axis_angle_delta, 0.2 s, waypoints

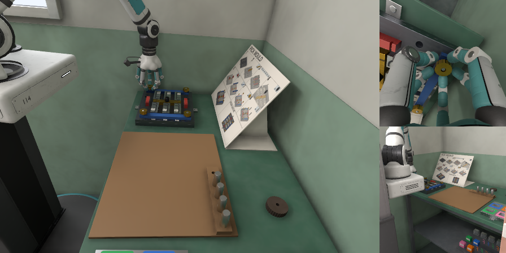R 363 434 59, 0 0 -100, 36 93 0, 34, tips 0 -25 146, 24 -8 146, 15 20 145, -14 20 146, -23 -8 145. Base. Camera 601 -517 502, -3 83 -56, 99 9 8

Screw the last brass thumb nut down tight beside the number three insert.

position: -0.1 0.0 0.0; rotation: 0.00 0.00 1.00 26.0; gripper: 3.6; thumb: 0.0 -0.1 0.1; index: 0.0 -0.1 0.1; middle: 0.1 0.1 0.1; ring: 0.0 0.0 0.0; little: -0.2 0.0 0.1
base: 0.0 0.0 0.0
